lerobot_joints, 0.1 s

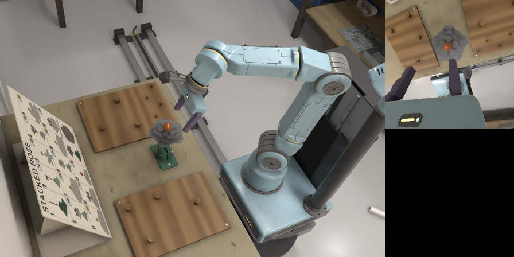R joints 39 -12 15 105 -8 74 138, 405 -103 223, 43 -4 -90, -11 -99 -1, 72. Torso joints 291. Camera 799 595 1166, -34 -52 -79, -90 41 11
{"j1.pos": 39.4, "j2.pos": -12.4, "j3.pos": 14.9, "j4.pos": 105.2, "j5.pos": -8.1, "j6.pos": 74.3, "j7.pos": 138.3, "grip.pos": 100, "t1.pos": 290.7}

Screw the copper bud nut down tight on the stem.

{"j1.pos": 38.6, "j2.pos": -17.7, "j3.pos": 11.5, "j4.pos": 110.9, "j5.pos": 0.5, "j6.pos": 65.5, "j7.pos": 135.5, "grip.pos": 100, "t1.pos": 290.7}
